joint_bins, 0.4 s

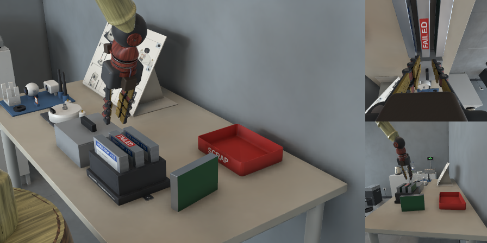R joints -12 17 19 109 44 31 78, 554 212 180, 10 39 -92, -97 25 0, 31. Torso joints 255. Camera -270 -753 728, 68 60 -41, 65 -76 -2

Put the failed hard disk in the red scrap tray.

142 125 128 136 103 126 136 59 128
